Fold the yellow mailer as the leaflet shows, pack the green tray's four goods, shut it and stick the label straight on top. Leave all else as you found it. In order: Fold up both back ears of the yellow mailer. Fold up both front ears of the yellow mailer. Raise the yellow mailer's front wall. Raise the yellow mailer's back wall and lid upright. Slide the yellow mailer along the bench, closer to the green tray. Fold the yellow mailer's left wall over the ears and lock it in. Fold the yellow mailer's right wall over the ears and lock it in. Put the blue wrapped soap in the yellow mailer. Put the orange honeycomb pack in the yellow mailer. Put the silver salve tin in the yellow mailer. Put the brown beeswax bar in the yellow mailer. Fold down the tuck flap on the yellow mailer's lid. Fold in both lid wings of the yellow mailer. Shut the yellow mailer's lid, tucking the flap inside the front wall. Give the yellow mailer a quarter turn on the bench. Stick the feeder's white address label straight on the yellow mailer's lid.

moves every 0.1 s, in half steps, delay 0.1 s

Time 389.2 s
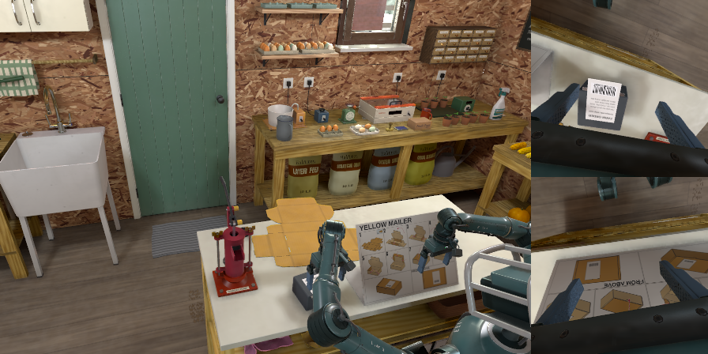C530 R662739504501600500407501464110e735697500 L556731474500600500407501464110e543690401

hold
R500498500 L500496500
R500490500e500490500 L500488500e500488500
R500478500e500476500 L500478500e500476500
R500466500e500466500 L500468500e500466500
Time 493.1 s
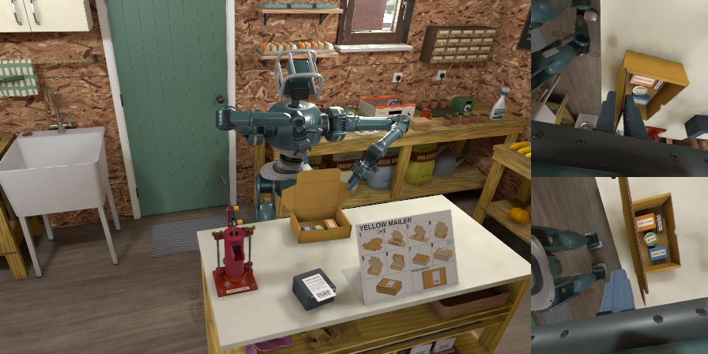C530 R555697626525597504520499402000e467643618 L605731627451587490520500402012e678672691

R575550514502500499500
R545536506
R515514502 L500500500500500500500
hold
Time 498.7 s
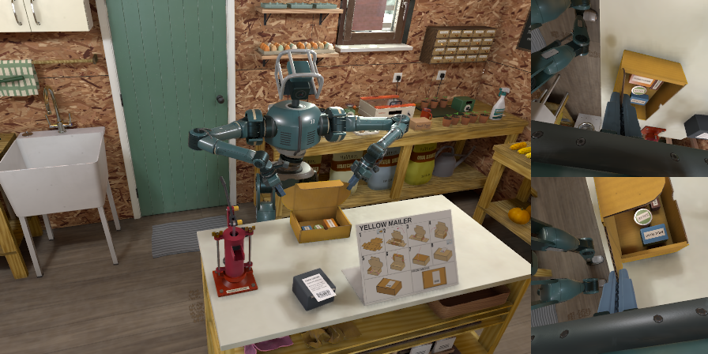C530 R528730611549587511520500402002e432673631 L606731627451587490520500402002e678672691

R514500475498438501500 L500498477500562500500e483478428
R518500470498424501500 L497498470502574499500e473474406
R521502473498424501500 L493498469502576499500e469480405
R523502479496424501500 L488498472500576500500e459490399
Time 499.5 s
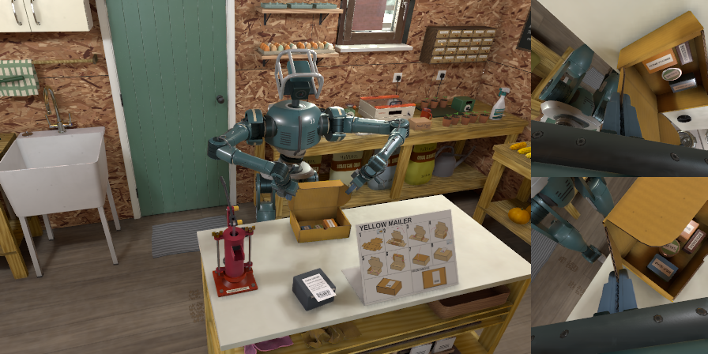C530 R535730603522586546590501457002e457675613 L603731617462587532434500424002e665667660

R528502496498428499510 L473498485502572499510e438498428
R518504499498454499508 L483498490502544499508
L493500498500516500500
hold
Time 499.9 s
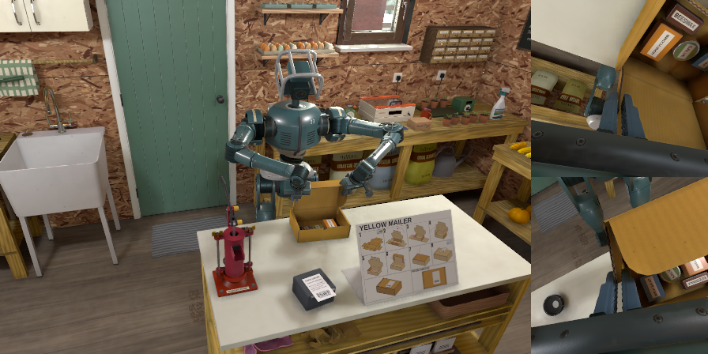C530 R540730602499586551600500502010e474676608 L599731614481587546407500462010e654667647

R502498499498506501506 L498498501500494500506
R506498498498534501500 L496500495498464501500
R508500498496566499511 L495500491495434497516
R507498496492584500500 L495498491494418493500e542488551
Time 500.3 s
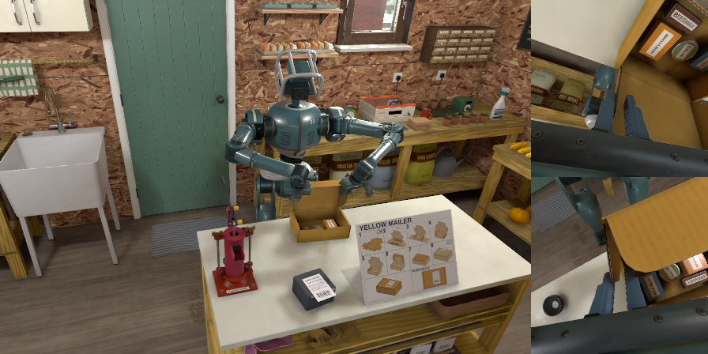C530 R541730602503587550600501493016e473675608 L599731614477587544411500454017e656667648

R507496494489586505508 L495498491491414490507e538482552
R504496493484584511500 L500498492489414484500e531476549
R500498494482586516503 L504500493489414476503e520470540
R497496497480584524500 L505498496491416467500
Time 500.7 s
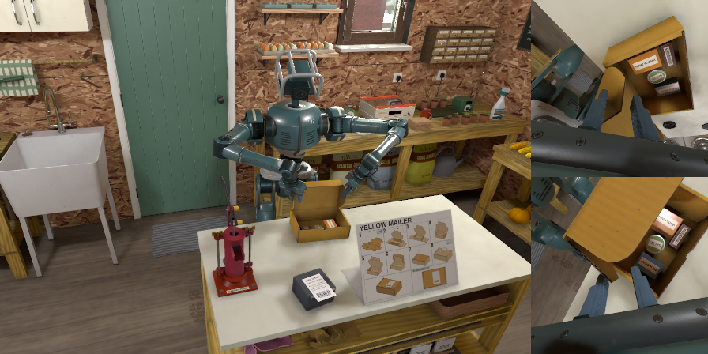C530 R542730600525592532578501437033e460672612 L598731612464591519454501411033e664664659

R496496501480580533500e518434505 L504498501493420460500
R502496506481570541500 L499498502499430452500
R507498504485554544500 L494500500503444453500e430436445
R510510478492532529500 L497510476503468468500
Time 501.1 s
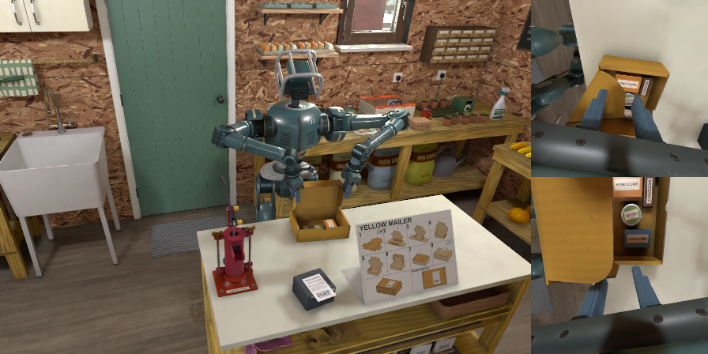C530 R541729601513599504531500405036e463659613 L599730612486599499510501400036e661654659

R513520451 L507520450502488487500
R520530440 L507530438
R524534437 L506536434
R525538441 L507542438
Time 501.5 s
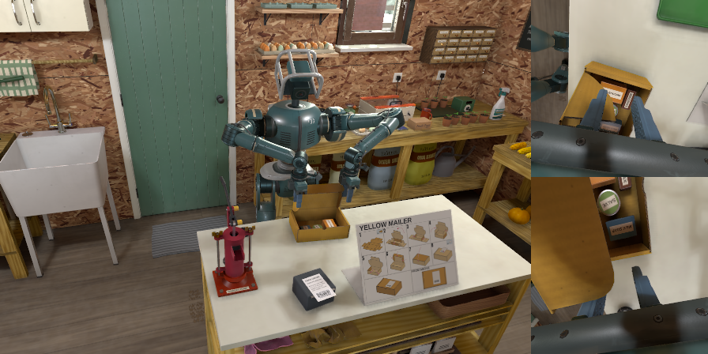C530 R543733592501600500518500402036e472659611 L600733604499600500523501403036e653651651

R524542445 L506548440e471526463
R522548448 L505554445
R522552454 L505556451
R520554461499502502500 L502558458
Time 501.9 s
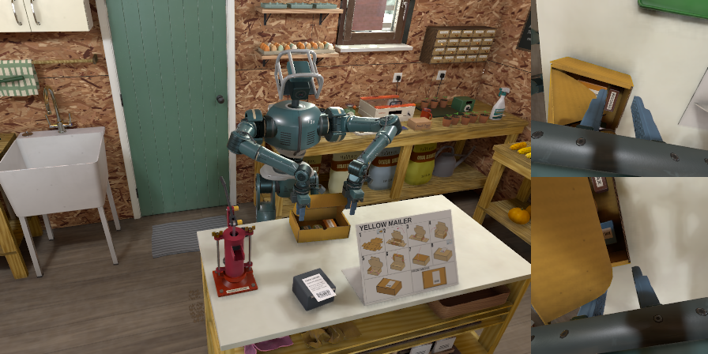C530 R545742580501600501518500402036e478666608 L603742592499600501523501403036e648658644

R518552468 L500556465
R514534484 L496538480
L494516493
hold
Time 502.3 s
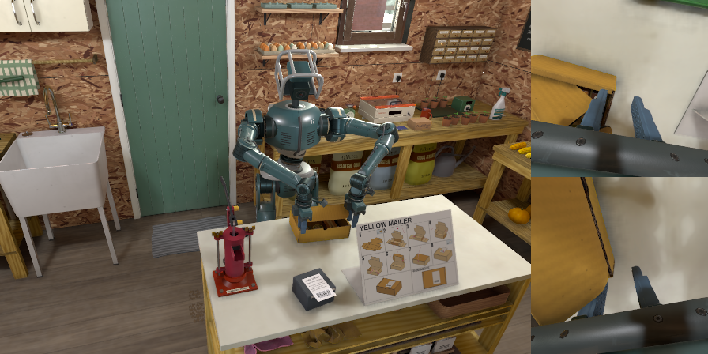C530 R547752573500600501517501402036e484673607 L604752585499600501524501403036e645665639

hold
R509500504 L494504500
hold
R505500503 L500508500
R498498501 L506512500
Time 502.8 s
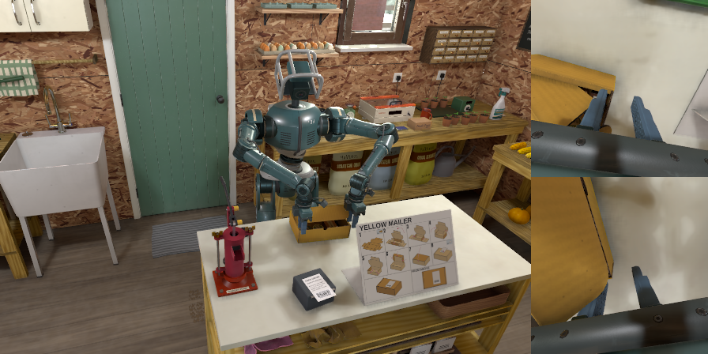C530 R547752573500600500517500402036e484673607 L604752585499600500524500403036e645665639

R479484498 L508510500
R457464494e464468506 L506506500
R466436497e467460507
R487414504500500500507e476450511
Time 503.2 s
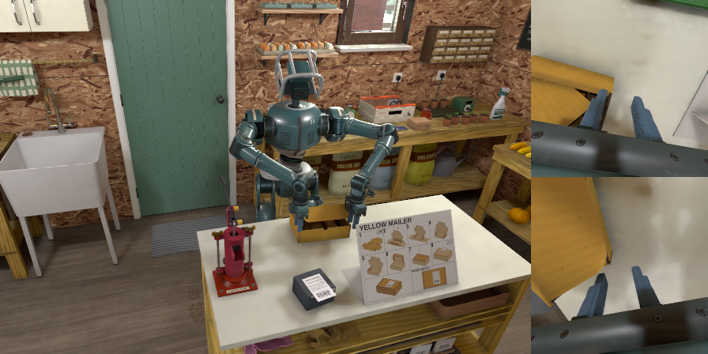C530 R541746572500600500517500401036e480670607 L605753585500600500524500403036e645666639

R508412514e493452510
R523422523498498499527
R546452539494498493500
R569476553491498490535
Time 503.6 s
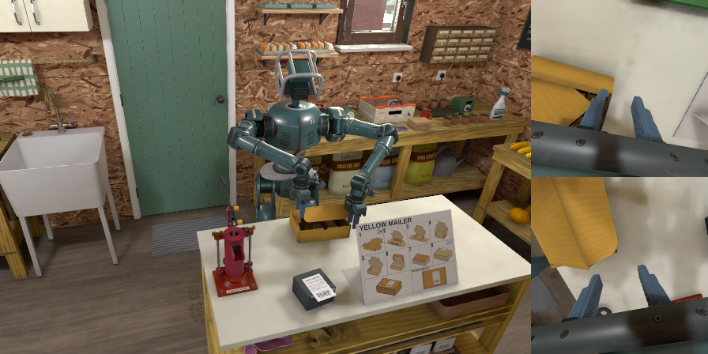C530 R544729576502600498518498402057e477660609 L605753585500600500524500403036e645666639

R580488562489496491500
R580492560487496491530
R567508553489496491500
R551532541493496491495
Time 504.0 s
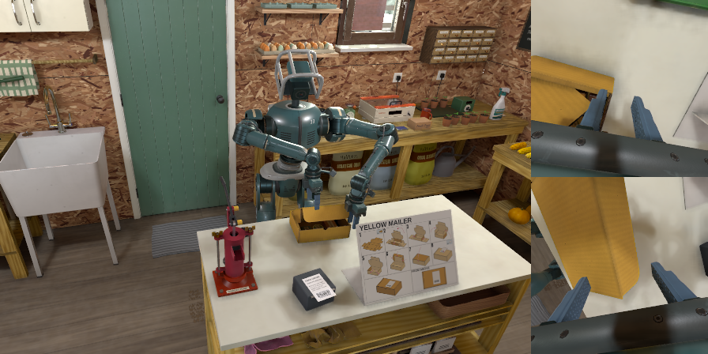C530 R561727588509599489520487403093e483656610 L605753585500600500524500403036e645666639

R529562523499498496500
R510584507504500499500
R500562500504500501500
R498524499
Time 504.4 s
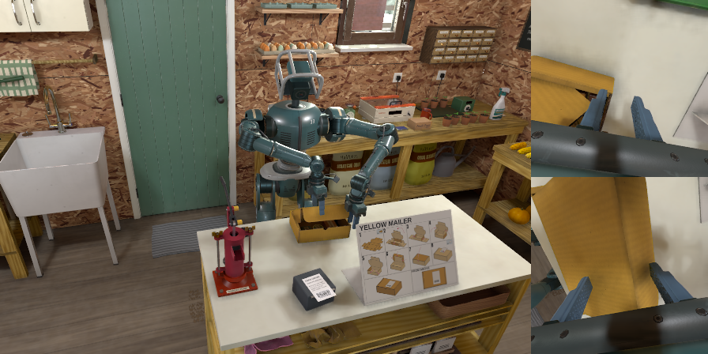C530 R566740592511599489520487403083e489662608 L605753585500600500524500403036e645666639

R500504500
hold
hold
hold
R496514507515502502490 L528488519500504500500
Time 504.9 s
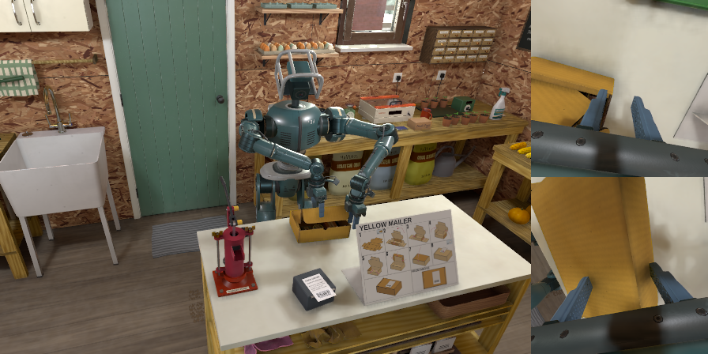C530 R566741592511599489520487403083e490663608 L605754585500600500524500403036e645666639

R494524514529504506482 L558474535e554492545
R494528514533504507500 L570454532e559488554
R496528507531502506496 L566440519500502500500e548482553
R498528501528500504500 L562434513e539478549
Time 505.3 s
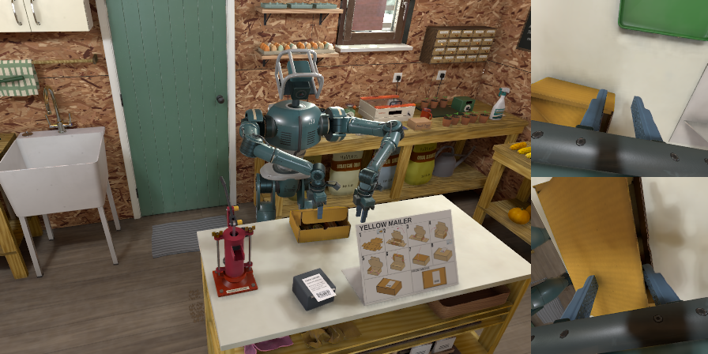C530 R566744594507599508518506402065e491668607 L617746590500600500522500402036e654664647

R499526496524500505506 L560440512e532478545
R500526494521500507500 L538462508
R502526491516500504500
R501524489498500499500 L500500500
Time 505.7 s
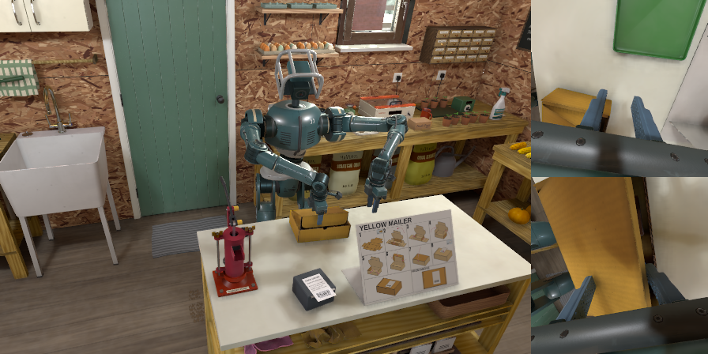C530 R566749593504597525518524405073e496676607 L626736592500600500521500402036e660660655

R501522489476500495506
R501516489464500492500
R502514493462500492504 L500500500
R500512494462500492500e490466501
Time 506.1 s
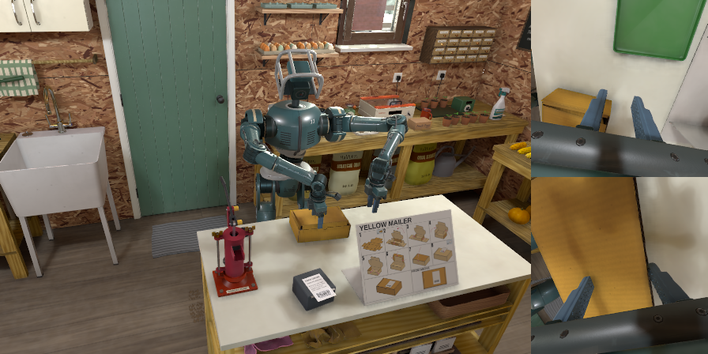C530 R566753591507599509518508402082e494675607 L626736592501600500521500402036e660660655

R501514496467500493500
R499516496480500495500
R499520496491500498500
hold
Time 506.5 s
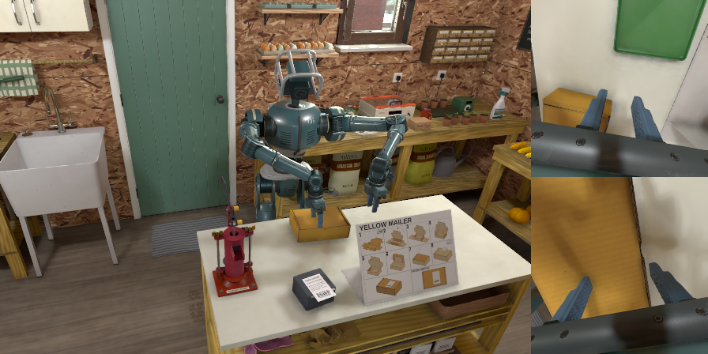C530 R566753591511599491518489402083e492670607 L626736592501600500521500402036e660660655

R499522496 L501502498
hold
hold
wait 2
L503502495
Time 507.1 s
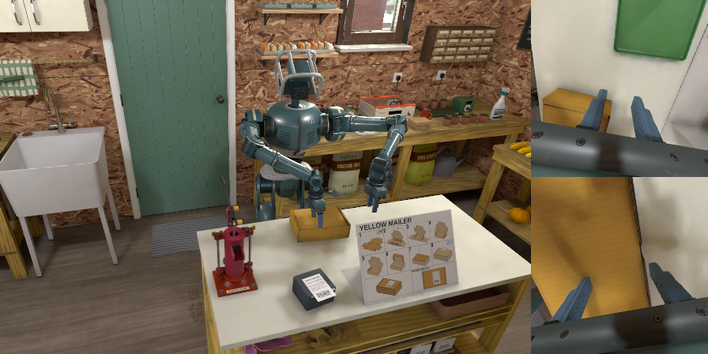C530 R566754591510599492518490402082e493670607 L626736592501600500521500402036e660660655

hold
L501502496
hold
hold
R498482492494500500460 L463514538500500500490
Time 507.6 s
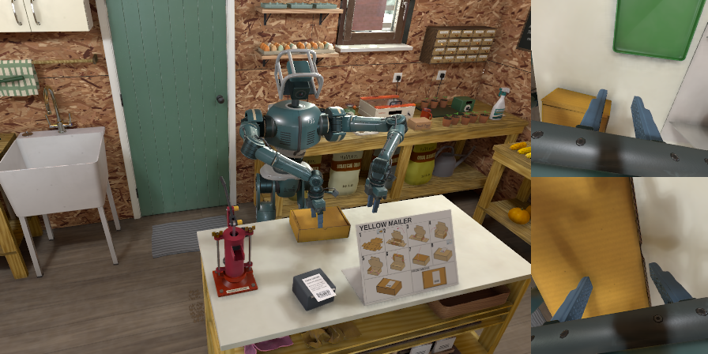C530 R566754591510599492518490402082e493670607 L627736592501600500521500402036e660660655

R494448487494500500460 L425524578500502500481
R486448473498500501460 L407526597e502490508
R474478462504500505460 L405524598500502500483e493486496
R471500450507502509460 L405528598502504499500e485490484
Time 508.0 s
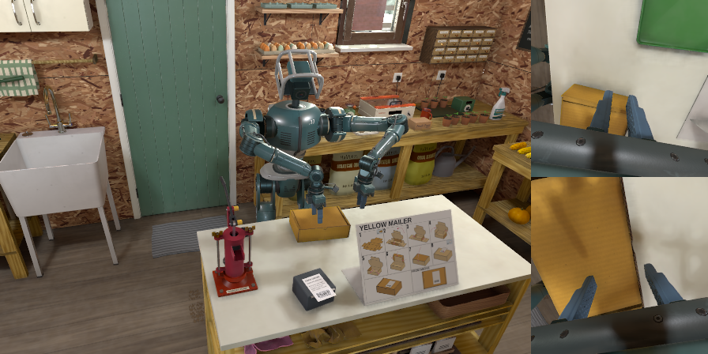C530 R565746588509599491519489402065e491666607 L614740605500600499521499402017e661659657

R471504448507502509460 L408530593502504499491e477496471
R471502450507500509460 L417538586e470504461
R470506453507500509462 L429548572501502502500e462514455
R476522465506500507500 L459574539
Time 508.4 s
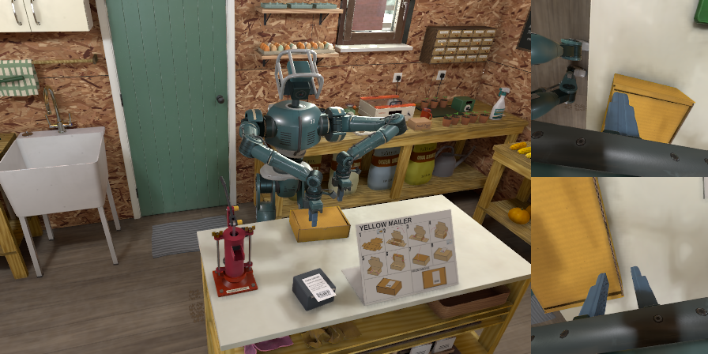C530 R558746577503600497518496402029e490669607 L595746625501600500518500402000e656658651

R481540478504500505500 L486590508e482562466
R491560496 L499562496500500500500e495550483
R492568509500502500500 L502522493498502501500e501526498
R472546527500512500500 L515500471498510501500e511514509
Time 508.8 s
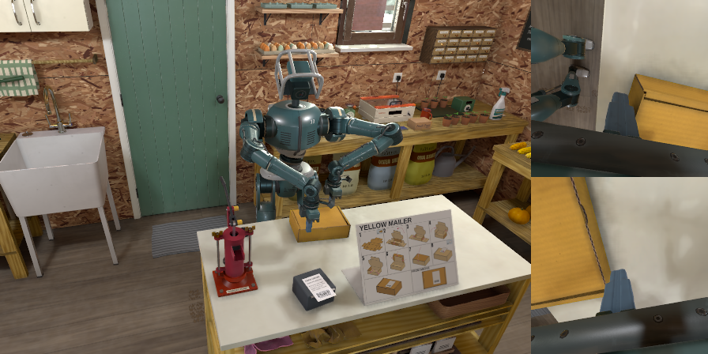C530 R554754573500600500518500402000e492674607 L589761630500600501518501402000e652667644

R450518537500520500500 L530498446500518500500e514506513
R443502539500524500500 L534500438502524499500e508500506
R447502540502524499500 L527500436500526500500e500500500
R455500540502524499500 L521500436498526501500e495500495
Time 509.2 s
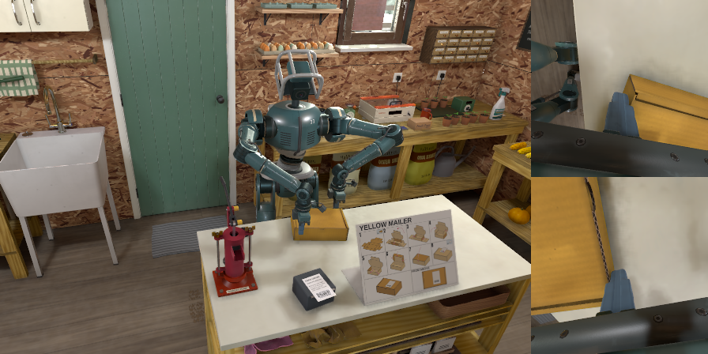C530 R545760579500600500506500400000e483674607 L594761621501600501506501400000e654669646

R458500543502524499500 L516498433498524501500
R465500543500524500500 L511496428501524502500
R470500546500526500500 L505500430501526502500
R476500548502526499500 L498500428500524500500
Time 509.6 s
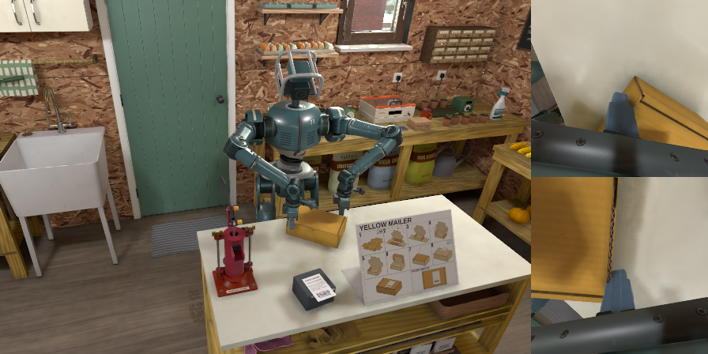C530 R536760588500600500488500401000e473671608 L598761608500600501488501401000e652670644

R481502549502524499500e479486506 L492500427500524500500
R487502549502524499500e491484505 L485498427498526501500
R493500550502524501500e499488502 L479500427498526501500
R501500548501524502500 L473500429500524500500
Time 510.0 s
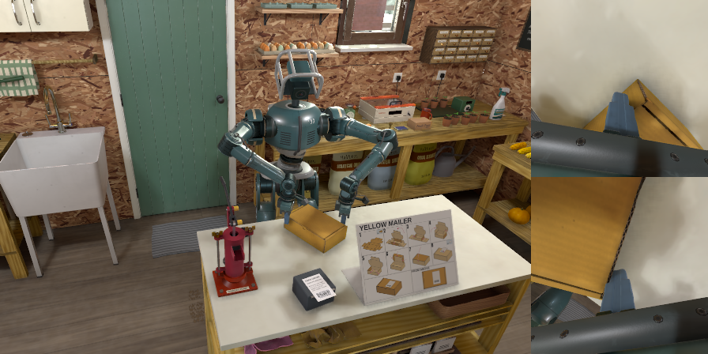C530 R532760598501600500470500405000e468668610 L597761592500600500470500405000e645673638

R506500544500524500500 L468500432498522501500
R504502528 L478500459498514501500
hold
hold
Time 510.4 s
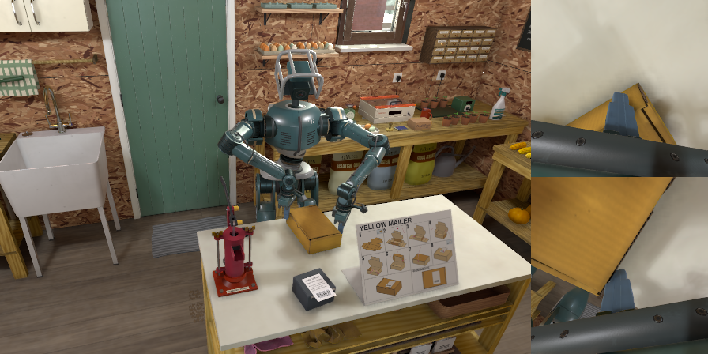C530 R533760607500600500456500410000e468667610 L592761579501600500456500410000e635676632

R502500499
R499494498500502500500 L501494502
R493460496 L509462504e510470507
R486422494 L518424505500502500500e524450518
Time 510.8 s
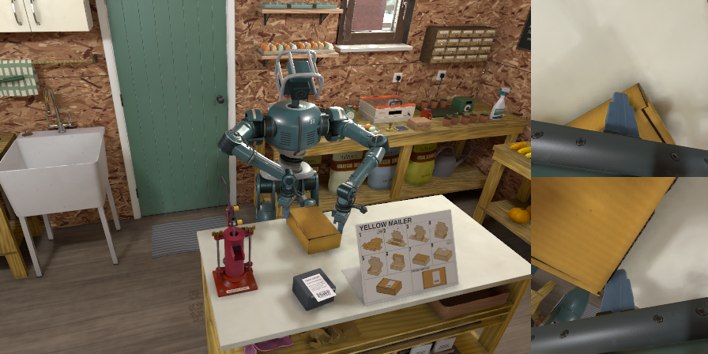C530 R533760607500600500456500410000e468666610 L591761579500600500456500410000e635676632

R487396498 L530400510500506500500e534446526
R493386498 L538396516501512502500e540448532
R499378498 L556398519502520499500e548452543
R499374498 L570398526502526499500e552454552
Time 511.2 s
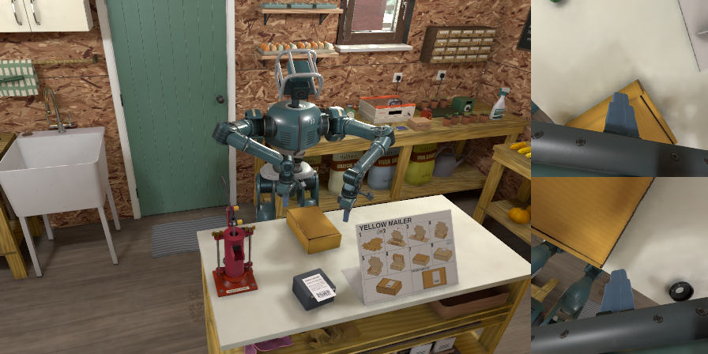C530 R530740606500600500455500411000e462656615 L597742581500600499452499413000e642665638

R493378498501504496500 L577396528502528499500e554458559
R485388492504508491510 L577398528500528500500e548464557
R474404482506516484506 L577398528500528500500e543470556
R462420476507522475508 L579398527502528499500e536472554
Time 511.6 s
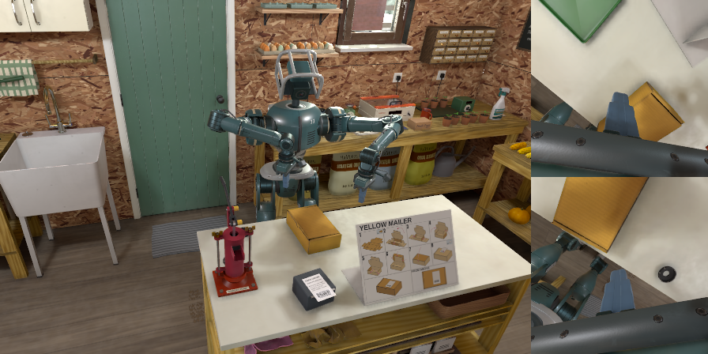C530 R529714606504600500453502412000e455646622 L613720586500600499435500424000e653656649

R449434467509530466500 L579398527502528499500e529474550
R439446461509536460505 L577396528502528499500e521474546
R433452457511538457500 L577396528502530499500e516476541
R431454455510538455504 L577396528500530500500e512478536
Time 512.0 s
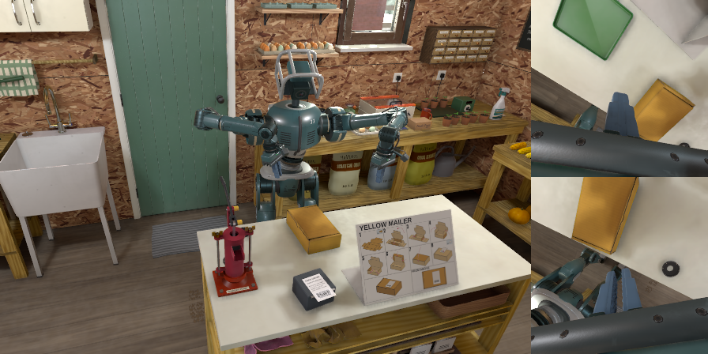C530 R519699599528596503438520424009e437651633 L630698592500600500421500439000e660651660

R430454453510540455500 L579398527500528500500e506478529
R430452453510540455504 L572406527502526499500e500476521
R430452453510540455500 L544442516502516499500
R428452452512540455503 L516478506
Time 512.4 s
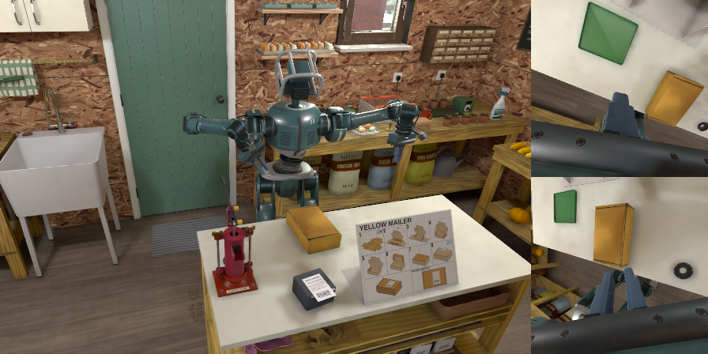C530 R504689590558582497430547446017e423661646 L646676598500600500410500456000e662646667

R428452452512540455500
R427450450510540455503
R425450451510540455500
R425450451510538455504
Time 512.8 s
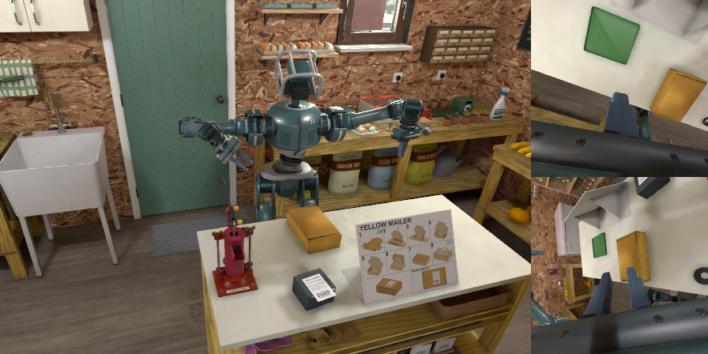C530 R488678580579559482438573471023e417669655 L648673599500600500409500459000e662645667

R423450449511538457500
R421450450510540455503
R421450450510540455500
R424454453511536457500
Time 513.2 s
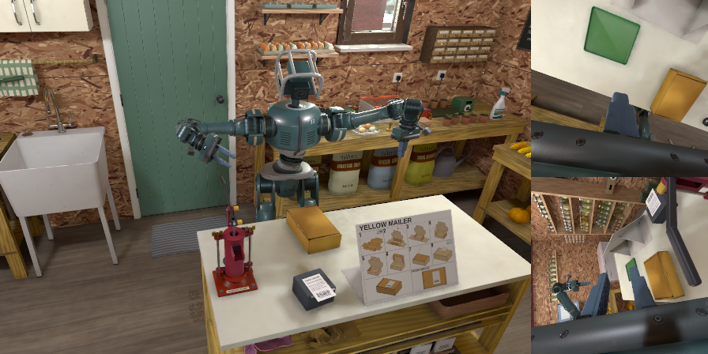C530 R472668570586533461461592492030e414674661 L648674598500600500409500459000e662645667

R452470470507524473500
R485490490
hold
R502500499
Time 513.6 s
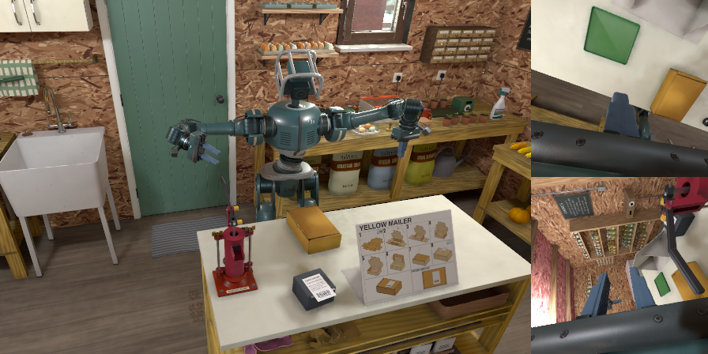C530 R461661563583518447479598502030e413675663 L648674598500600500409500459000e662645667

hold
hold
hold
R502502501 L501500502
hold
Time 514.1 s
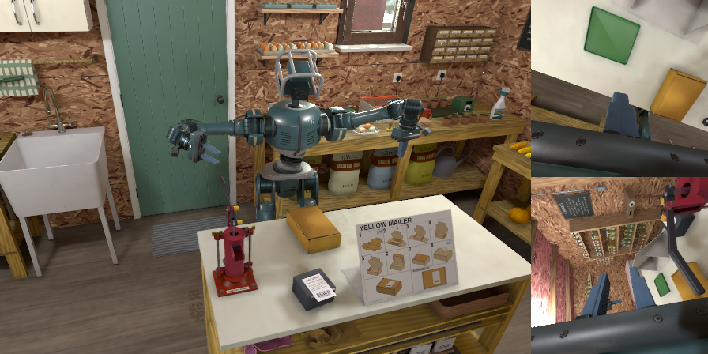C530 R461661563583519447479598502030e413675663 L648674599500600500409500459000e662645667

hold
L498498501
hold
B499499502
B497496510
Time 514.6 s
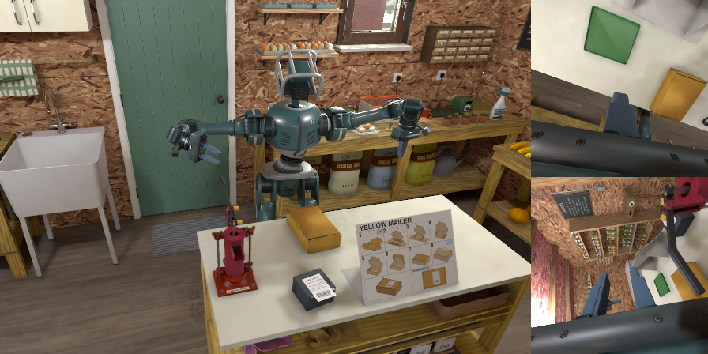C530 R462661563583519447479598502030e413675663 L648673599500600500409500459000e662645667

L500500500 B493491520
B489485531
B486480542
B483477551
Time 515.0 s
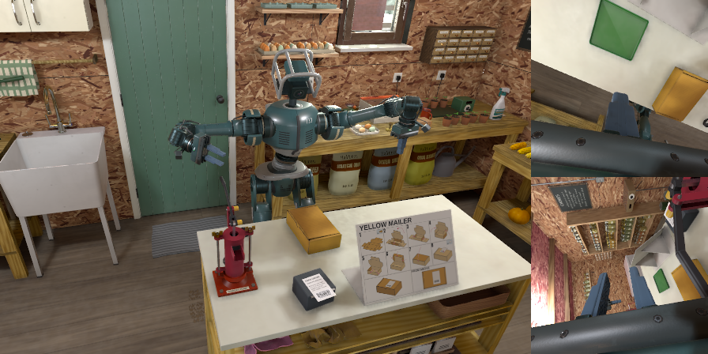C530 R467661561586519453479598500030e412675659 L650674609500600500412500452000e660645676

B481473559
B479469566
B477467571
B476465576
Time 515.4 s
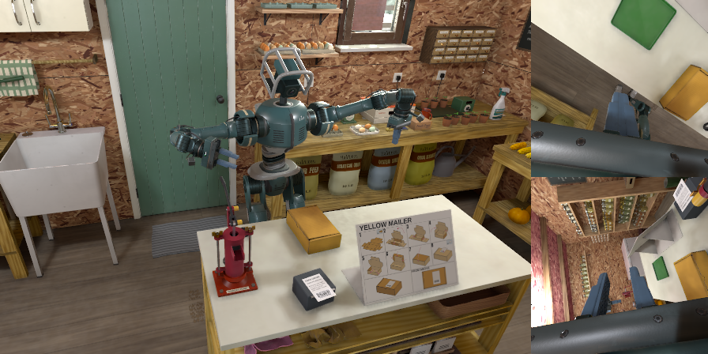C530 R481661555593519469479598496030e409675643 L653674636500600500422500437000e651645702

B475463579
B475462580
L499500498500502500500 B475463580
B475464578
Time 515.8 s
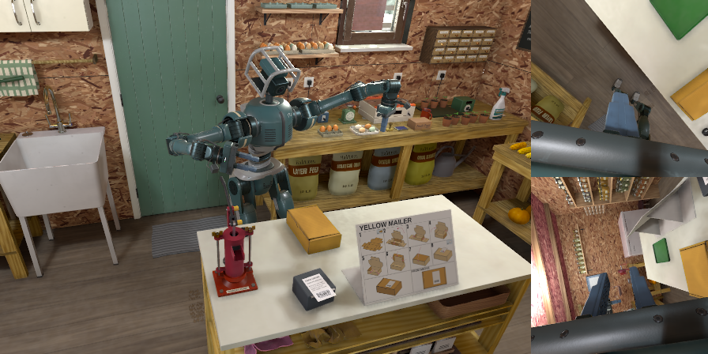C530 R500661552598519492481598492030e410675621 L648673671500600500439500421000e631645734

L502502499500500500500 B476465577
B477467571
R499500498 B479469566
B481473558
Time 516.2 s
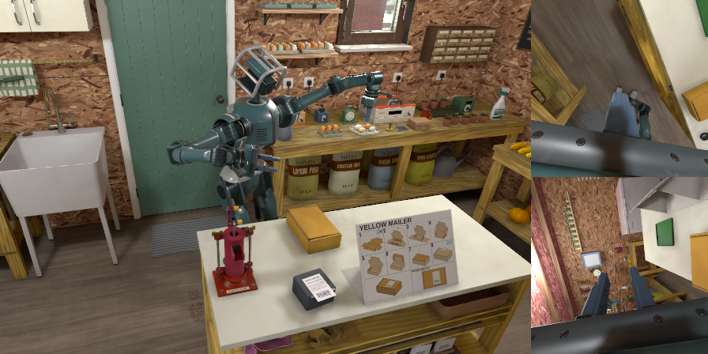C530 R518661554597519514483598488030e416675600 L636674702500600500458500409000e605645761

B484477550
B487482540
B490487530
B493491520
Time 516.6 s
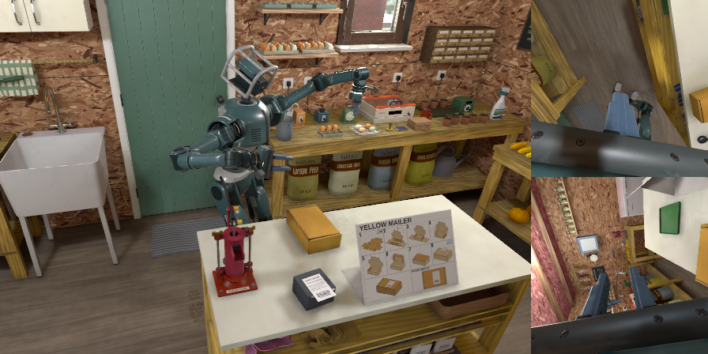C530 R529661556594519528485598485030e422675587 L626673720500600500471500404000e585645775

B497496510
B498498504
B496497504
B491494509
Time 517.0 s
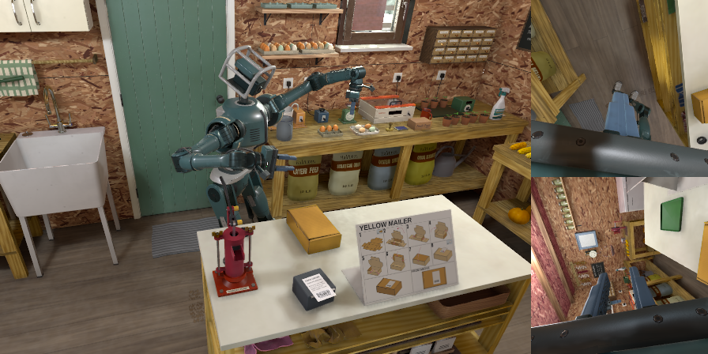C530 R532661557593519530485598485030e424675584 L623674723500600500473500404000e579645778

B486491514
B482489519
B479486523
B476483527
